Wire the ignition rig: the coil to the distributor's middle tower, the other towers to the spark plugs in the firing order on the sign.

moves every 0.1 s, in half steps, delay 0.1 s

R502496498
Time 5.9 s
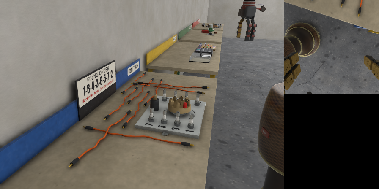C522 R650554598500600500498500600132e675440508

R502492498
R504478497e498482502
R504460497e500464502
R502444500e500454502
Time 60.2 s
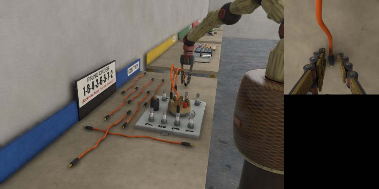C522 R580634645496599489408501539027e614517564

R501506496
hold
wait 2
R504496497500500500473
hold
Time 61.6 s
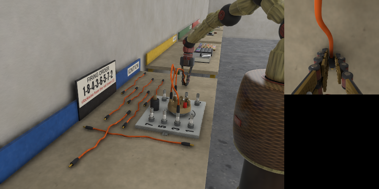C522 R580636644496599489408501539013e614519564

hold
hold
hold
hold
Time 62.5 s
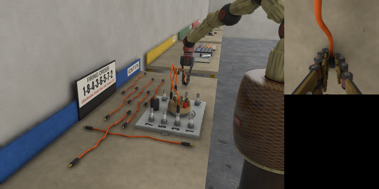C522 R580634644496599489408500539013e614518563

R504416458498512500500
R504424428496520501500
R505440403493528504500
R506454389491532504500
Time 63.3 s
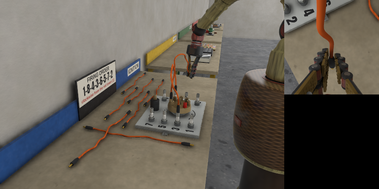C522 R581611610484598485427498568013e621486541

R496468378475524527500
R492468379472522532500
R490470378469522537500
R486472376469520541500
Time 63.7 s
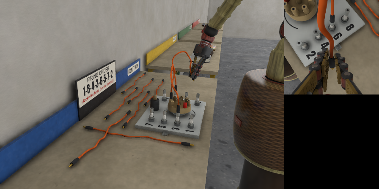C522 R579604585462589475440497580013e629476528

R480476380470520543500
R469482384472524542500
R454492391473526540500
R433508407482520530500
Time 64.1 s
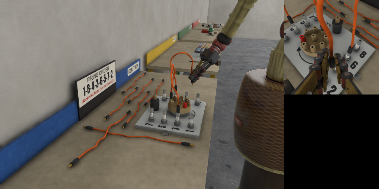C522 R573601561434568468456498590013e635474519

R414522427490512520500
R412526448494506509500
R425524464
R446518474500502502500
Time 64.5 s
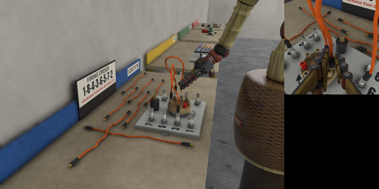C522 R556606548424557469463500593013e631478517

R464512481
R481504487
hold
hold
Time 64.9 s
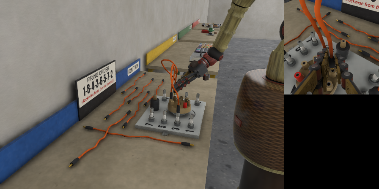C522 R549608545423557470464500593013e626480517

hold
hold
hold
hold
hold
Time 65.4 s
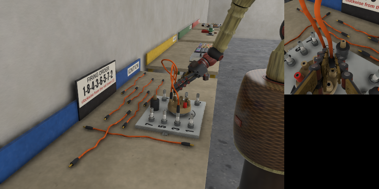C522 R549608545423557470464500593013e626480517

R506502501497500505500e494510520
R509508502496500509500e493518534
R507512503495500507500e492518532
R504510501
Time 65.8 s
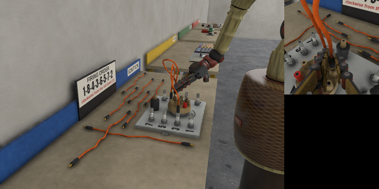C522 R550610545421553469464500593013e625482520

R502510498
R503510495
R502508498
hold
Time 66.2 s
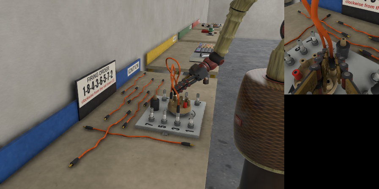C522 R550612546421552469464501593013e625484522

hold
Re489494518
Re489494518
hold
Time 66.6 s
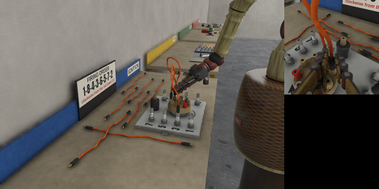C522 R550612546421552469464501593013e624484523

hold
R502512498e492508512
R499522496502500502500
R500522498
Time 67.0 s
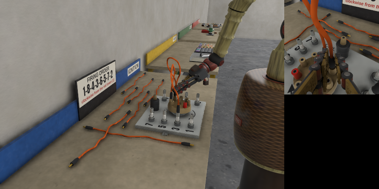C522 R550614546420551468463501593013e623484526

R500520498
R500516498
R500518498
hold
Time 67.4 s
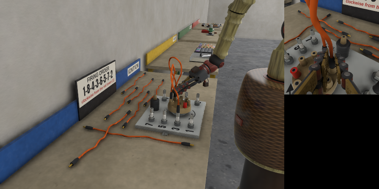C522 R550614546420551468463500593013e623486527

hold
R500506498
R502496498
R502494498
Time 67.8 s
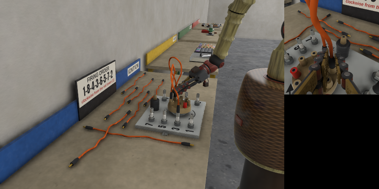C522 R550614545420551468463500593013e623486527

hold
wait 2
R502494500500500500514
hold
hold
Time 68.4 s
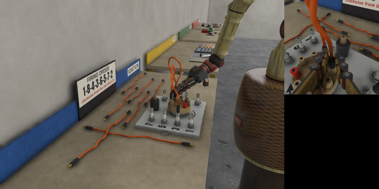C522 R550614545420552469464500593013e623485526

hold
hold
hold
hold
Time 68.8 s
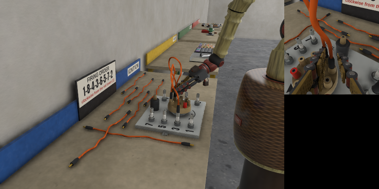C522 R550614546420552469464500593027e623484526

hold
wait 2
R524488505
R546480515
R569468529
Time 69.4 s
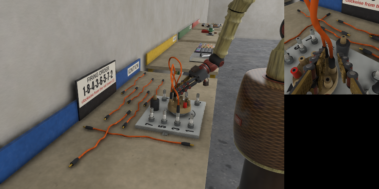C522 R551614546421552469464501593027e624484526

R581462539501500496500
R576460564506502480500
R558464586513506465500
R533470602517508452500
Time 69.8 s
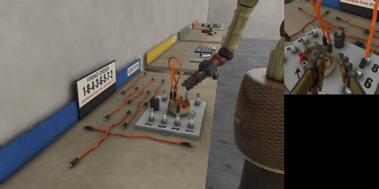C522 R566607555423556470465501594027e632477526

R509476604518512445500
R476482603515518444500
R446488596512528449500
R416494582509534455500
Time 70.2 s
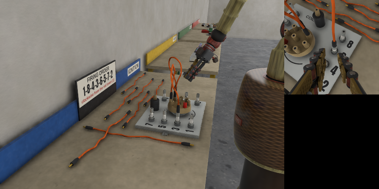C522 R569603576446583484473502596027e628465525

R397500565507538462500
R387504547504542469500
R382506532503544475500
R380508514500548478500
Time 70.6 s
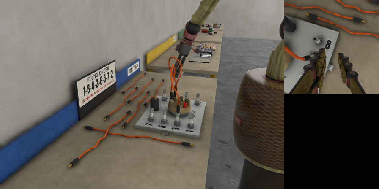C522 R549603591470595497500503600027e610463530

R381510495498552480500
R384512472495556483500
R391512452493558487500
R401514434492558491500
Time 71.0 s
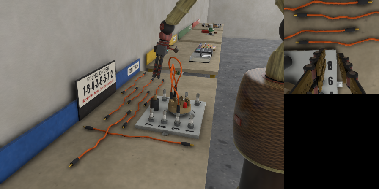C522 R524606592485599503536503593027e590470531

R411512424493560493500
R418512416491560496500
R422512414491560496500
R424514413489560496500
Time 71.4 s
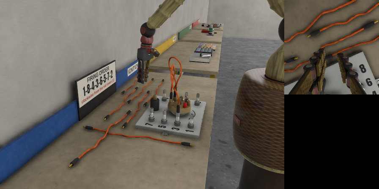C522 R504609577493600501571504570027e576476526

R422512414489560496500
R424512415489560496500
R424512413489560496500
R423512411489558496500
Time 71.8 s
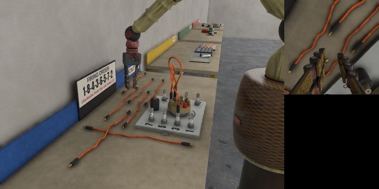C522 R487613560496600497594505533027e565484519

R421514412489558496500
R421516410489558498500
R424520413489556498500
R441532430491542498500
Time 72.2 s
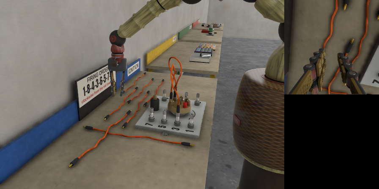C522 R470617542497600491600502491027e555493512

R462546453496526499500
R484548473498514500500
R495534487
R502514498
